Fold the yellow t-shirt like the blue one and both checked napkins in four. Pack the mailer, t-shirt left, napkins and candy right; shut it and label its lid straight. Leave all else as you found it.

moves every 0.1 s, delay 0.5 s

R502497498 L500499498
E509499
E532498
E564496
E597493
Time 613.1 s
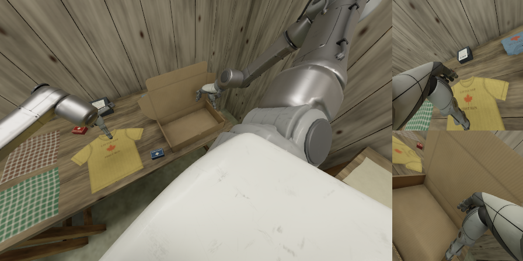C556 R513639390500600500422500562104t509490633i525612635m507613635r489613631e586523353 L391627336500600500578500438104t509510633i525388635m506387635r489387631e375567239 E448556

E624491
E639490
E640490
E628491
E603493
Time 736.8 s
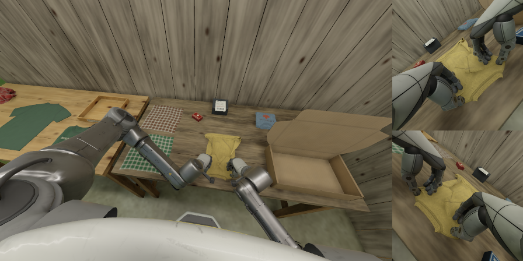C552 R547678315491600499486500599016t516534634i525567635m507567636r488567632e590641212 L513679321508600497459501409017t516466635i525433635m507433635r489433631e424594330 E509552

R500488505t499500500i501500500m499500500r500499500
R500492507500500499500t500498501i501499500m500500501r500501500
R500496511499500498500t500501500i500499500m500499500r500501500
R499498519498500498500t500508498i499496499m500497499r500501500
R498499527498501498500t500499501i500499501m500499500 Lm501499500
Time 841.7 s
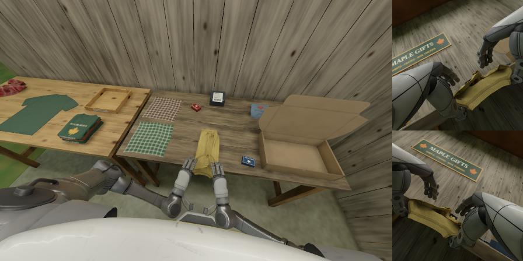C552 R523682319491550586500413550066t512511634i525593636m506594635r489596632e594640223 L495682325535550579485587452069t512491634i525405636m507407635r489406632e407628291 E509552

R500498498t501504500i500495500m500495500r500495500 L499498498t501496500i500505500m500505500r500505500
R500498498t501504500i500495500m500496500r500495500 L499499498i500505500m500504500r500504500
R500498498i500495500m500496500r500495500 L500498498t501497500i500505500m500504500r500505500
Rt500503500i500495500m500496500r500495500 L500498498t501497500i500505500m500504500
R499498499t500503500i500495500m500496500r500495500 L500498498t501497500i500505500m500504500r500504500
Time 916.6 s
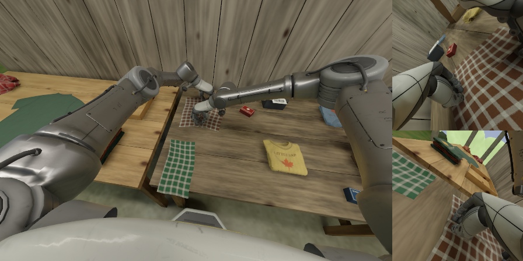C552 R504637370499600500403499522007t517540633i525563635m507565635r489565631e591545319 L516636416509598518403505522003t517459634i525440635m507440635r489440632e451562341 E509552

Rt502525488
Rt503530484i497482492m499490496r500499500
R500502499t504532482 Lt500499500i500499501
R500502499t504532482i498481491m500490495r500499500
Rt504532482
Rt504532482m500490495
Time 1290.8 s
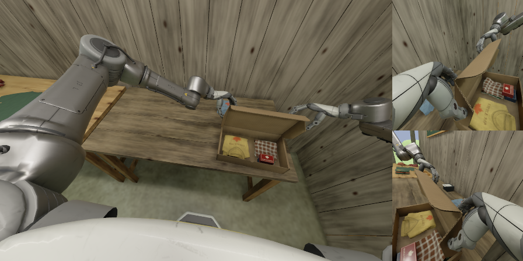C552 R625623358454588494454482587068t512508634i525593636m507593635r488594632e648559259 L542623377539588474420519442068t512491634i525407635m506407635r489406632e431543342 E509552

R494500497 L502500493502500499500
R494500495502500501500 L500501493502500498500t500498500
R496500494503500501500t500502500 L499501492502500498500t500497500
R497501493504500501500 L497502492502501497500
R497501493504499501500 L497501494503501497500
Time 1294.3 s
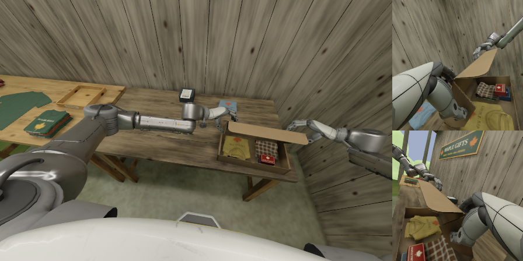C552 R618632343445582516451454574043t514523633i525585635m507580634r489583632e651570239 L542633360556582490424546455068t512492634i525407635m506408635r489410632e412589329 E509552

Rt499500500
Rt499501500 L499499499t500498500
Rt499501500m500501500
R498500499t500501500i500498500 Lt500497500i500501500r500499500
R498502497502499501500i500499500m499500500 L499500498501501499500r500498500
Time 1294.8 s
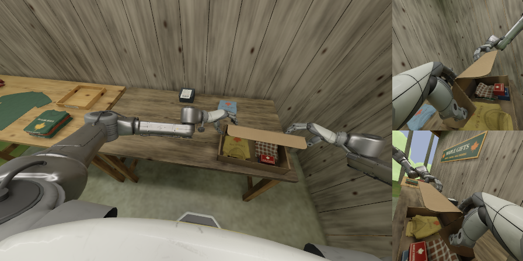C552 R618634341445581518451450571050t513517634i525586635m507582635r489578632e651572237 L542635358558581492424550458069t512492634i525407635m506408635r489410632e411594326 E509552

R498503496503499501500t500499500i500501500m500499500 L498502496502501498500r500498500
R498504495503499501500m500501500r500501500 L498504495502501498500t501497500
R497504495503498500500t500499500r500502500 L498504495502501499500
R497505495503498500500t500499500i500501500m500502500r500502500 L498504496502501499500t500497500
R497505495t500497500i500502500m500503500r500504500 L498503496502501498500
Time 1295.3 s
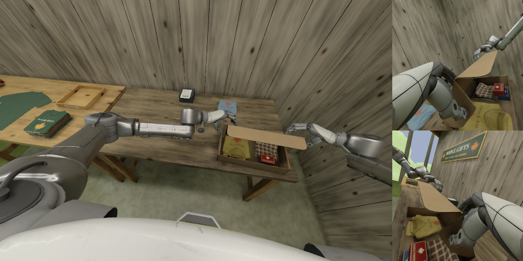C552 R618634341445581518451450571052t513516634i525586636m507583635r489578632e651572237 L542635358559581493425551458068t512492634i525407635m506408635r489409632e410595325 E509552

R497504495502499501500t499494500i500506500m500508500r500508500 L497504496502501498500
R497504496503499501500t499494500i500506500m500508500r500510500 L497504496502501498500
R498504496503499500500r500509500 L498504496502501498500
R498504496503499500500t500499500m500501500 L498504495502501498500t500499501i500501500
R498504496503499501500t500505500i500498500m500498500r500500499 L498504495502501498500
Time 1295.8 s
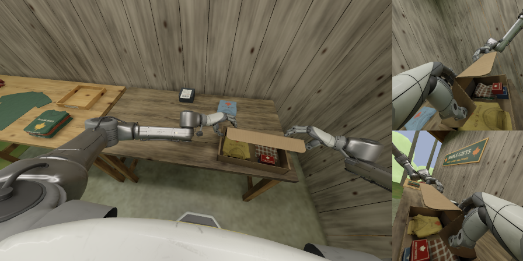C552 R617637339443579521450446567057t512513634i525589635m506584635r489580632e650576236 L541637357560579494425554462066t512491634i525408635m506408635r489408632e410598323 E509552

R498504496503499501500t501510500i499495500m500497500r500496500 L498504496502502499500i500502500
R498504496503498500500t501510500 L498505496502502499500
R498504496503498500500t500508500i500495500m500498500r500497500 L498505496502501498500t500501500
R498504495503499500500t500506500i500494500m500498500r500498500 L498505496502501498500i500503500
R499504495502499500500t499505500m500498500r500498500 L498504496502501498500
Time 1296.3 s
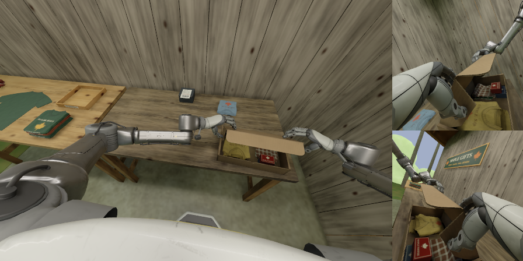C552 R617640337442578524449442563071t511507634i525596635m506592635r488592632e649579235 L540639355563578496426558466065t512489634i525407635m506408635r489408632e409602320 E509552

R499504496502499500500t499505500i500494500m500498500r500498500 L498504496503501499500t500499499m500501500r500502500
R499504496503499500500t499505499r500498500 L498505496503501499500t500494499i500504500m500502500r500506500
R498504496503499500500t499503499i500495500r500498500 L498504496502501498500t500494500r500505500
R498504496503498500500t499501500i500496500 L497504497502501498500t500494500i500506500m500503500r500504500
R499504496503498500500t498501500 L497505497503501499500t500496500r500503500
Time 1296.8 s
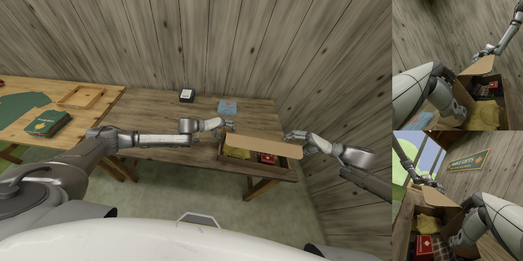C552 R616642335441576527448438559062t512513634i525594635m506588635r489587631e648582234 L540642353565576497427561470065t512489634i525407635m506408635r489408632e408605317 E509552

R499504496503499500500t499501500i500497500 L498505497503502499500t500498500i500504500
R499504496503499500500t500501500i500499500 L498504496502502498500t499500500i500501500m500499500r499500500
R499504497502499500500i500501500 L498505496502501498500t500501500i500499500m500498500r500498500
R499503497502499500500t500500499m500501500r500501500 L498504497t500502500i500498500m500498500r500497500
R498501498t500499500i500501500m500502500r500502500 Lm500498500
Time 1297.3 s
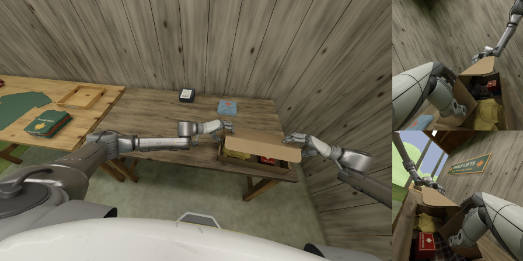C552 R616645334439574529447435554061t512513634i525594635m506586635r489584631e647585233 L539645352567574499428564474059t513486634i525409635m506411635r489414632e408609314 E509552

Ri500501500m500502500 L499500499r500498500
Rt500499500i500501500r500502500 Lt500501500
hold
L498499500t500501500i500499500m500499500r500499500
L494498501t500501500
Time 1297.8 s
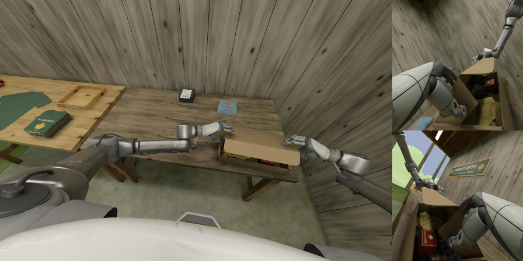C552 R617647332439572532446432550062t512512634i525595635m506587635r489585631e646588233 L539647351569573501429567478062t512487634i525407635m506410635r489413632e408611312 E509552

R499499499 L491497503t500502500i500499500m500498500r500499500
L490495504m500499500
Rt500501500 L491494504t500503500i500499500m500498500r500495500
L491494503i500501500m500499500
L492493504t499503500i500499500m500498500r500495500
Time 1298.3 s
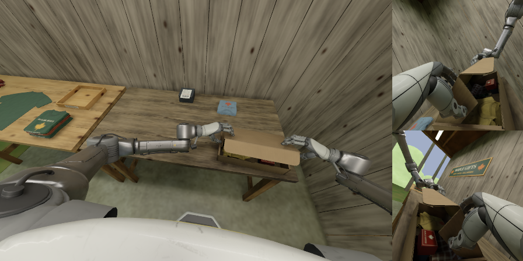C552 R616647332439572532446433550065t512511634i525596635m506589635r489587631e646588233 L538647351569573501429567478065t512488634i525406635m506408635r489411632e408611312 E509552

Ri500499500 L495491504
L498488504500498501500t500503500i500498500m500497500r500497500
L499485505499495502500
Rt500502501 L500481507498494503500t500503500i500498500m500497500r500498500
L500477507497493503500
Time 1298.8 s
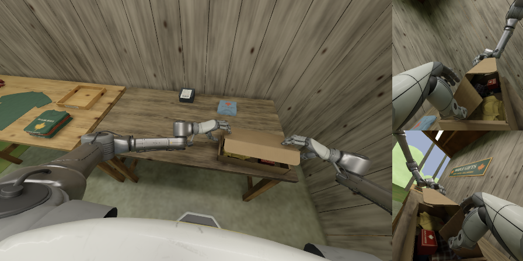C552 R617647332439572532446433550066t512511634i525597635m506589635r489587631e646588233 L534645353568573501429567478069t512491634i525406635m506406635r489406632e404608313 E509552

Ri500498501 L501476507497492504500t500503500i500498500m500498500r500498500
L501476506497492504500
Rt500501500 L502478505497491504500t500503500i500497500m500498500r500497500
Ri500499500r500504500 L503484501497489505500m500498500
Rt500505500i500497500m500498500r500501500 L508488496496488506500t500503500i500497500m500497500r500497500
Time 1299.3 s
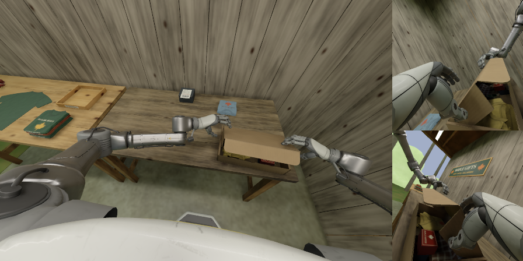C552 R617647332439572532446433550065t512511634i525597635m506589635r489587631e646588233 L533637357566575504428564471076t511495634i525403635m507402635r488402632e403605315 E509552

Rt500507499 L515490492495486507500
Rt500507499m500498500 L523491489495484507500t500502500i500497500m500497500r500497500
Rt500506499i500496500m500497500r500498500 L530492485495483508500e546514507
Rt500505500i500495500m500496500r500498500 L534493482495483508500t500502500i500498500m500497500r500498500e555510509
Rt499503500i500496500r500498500 L536494481495484508500
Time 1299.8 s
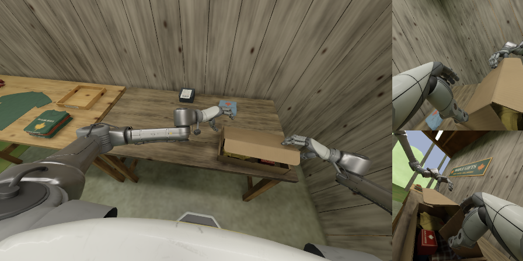C552 R617647332439572532446432550065t512512634i525597636m506589635r488589631e646588233 L535627360557581510430555455083t511499634i525400635m507400635r488399632e404602317 E509552

Rt499501500i500497500m500497500 L534495481494484508500t500503500i500498500m500498500r500497500
Rt499500500i500498500 L531497482495485508500
Rt499500500i500499500m500498500 L528500482496486507500t500502500i500498500m500498500r500498500
Rt499500500 L527504481496487506500e552500494
Rt499500500 L526508480496489506500t500502500i500498500m500498500r500498500
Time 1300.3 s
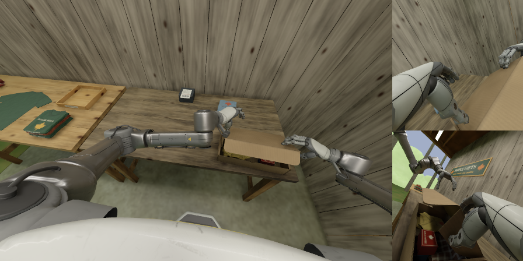C552 R616647332439572532446432550060t513516634i525595636m506588636r489587631e646588233 L549623353542590515441540430090t510502634i525396635m507396635r488395632e423608320 E509552

Rt499500500i500499500 L524510480496489506500
Rt499500500m500499499 L521512480496489505500t500502500i499498500m500498500r500498500
L518514482497490505500e535498488
L512514484497491505500t500501500i500499500m500498500r500498500e527492495
L506512487497492504500e519489500
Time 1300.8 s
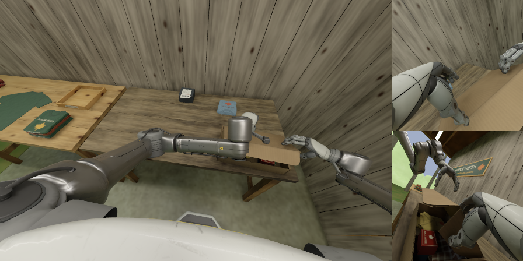C552 R616647332439572532446432550061t513514634i525596635m506587636r489586631e646588233 L565624344526595515458525413096t509505634i525393635m507393635r488393632e453611319 E509552

Ri500499500 L502511489498494502500t500501500i500499500m500498500e511489504
Rm500499500 L499511490e504489507
L497511491e500491508
L497511492e500494505
L497511493e500497503
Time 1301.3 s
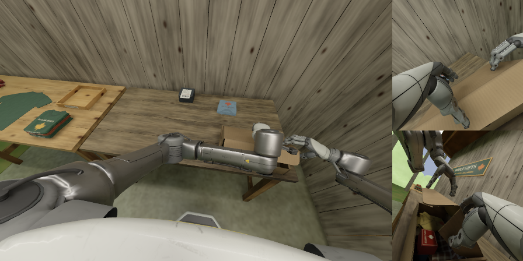C552 R616647333439572532446433550062t512513634i525596635m506588635r489586631e645588234 L574632335514598512473516405101t509508634i525390635m507390635r488390632e473610313 E509552

L497510493e500497503
L497509494e501496503
L498508495e501495503
Rt500498500i500496500m500505500r500506500 L498507496e502496502
Lm500501500r500499499
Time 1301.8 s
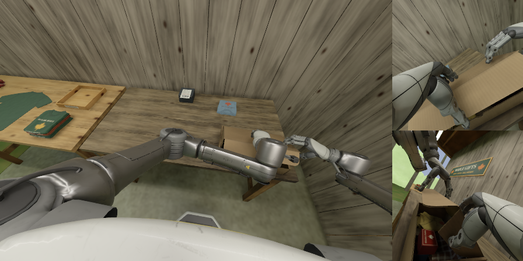C552 R616647332439573531446433550062t512513634i525596635m506587635r489586631e646588233 L574639330512599512477514404103t509509633i525389635m507389635r488389632e475606316 E509552

Lm500502500
Rm500501500 L498501499499500501500
hold
Lm499501501
R500497499i500501500m500501500r500501500 L499500499m499502501
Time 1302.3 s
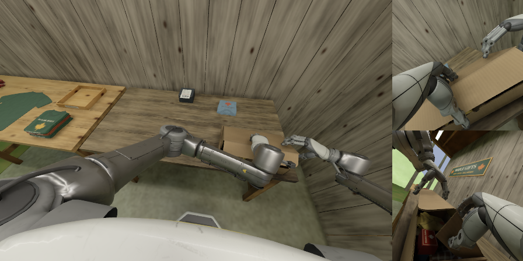C552 R616648333439573532446433550065t512510634i525593635m506589635r489589632e646588234 L573643328512598512477515404104t509509633i525389635m507388635r488389632e474604318 E509552

R503496499t500502499
R506494500t500501499m500501500r500502500 Lm499502501
R508493500
R509493501i500502500m500502500r500502500
R509494502t500499500
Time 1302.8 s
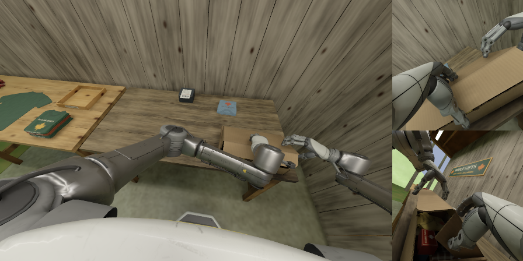C552 R616647333439572532446433550067t512508634i525592635m506592635r489592631e645588234 L573643328511599512477515404104t509508634i525389635m507388635r488388631e474604318 E509552

R507494504t500498501i500502500m500502500
R506494505499499498500r500501500
R505494507499498497500t500498500i500501500m500501500r500502500
R505494510499498495500i500501500m500501500
R504494514498497493500t500498500i500502500m500502500r500502500
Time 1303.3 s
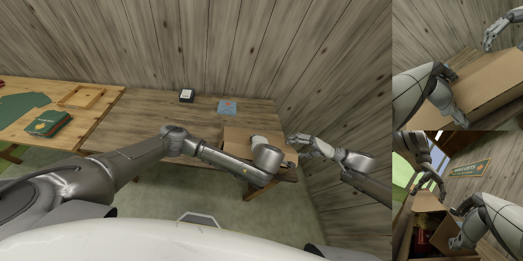C552 R621645333439572532446432550068t512509633i525593635m506593635r488594631e646586234 L573643328511599512477515404103t509508634i525389635m507389636r488388631e474604318 E509552

R505493517498497493500
R504494519498497493500t500498500i500502500m500502500r500502500
R504495522498497492500 Lm499501500
R502495524498496491500i500501500m500502500
R499497525497495490500i500501500
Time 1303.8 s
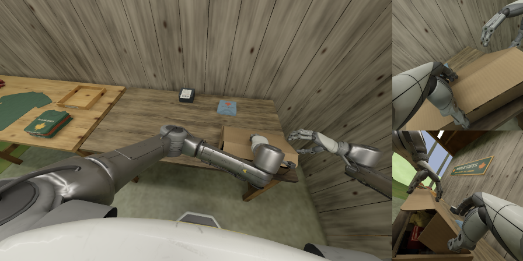C552 R624643337442576529441437550073t511506634i525595635m506595635r488596631e646584239 L573643328511599512477514404103t509508634i525389635m506389636r488388631e474604318 E509552

R493499529496495489500t500499500i500501500r500501500
R483501533496495488500
R474504537497494487500t500499500i500501500r500501500 Lm500501500
R467507539497494486500
R462508538497494486500t500499500i500501500m500501500r500501500
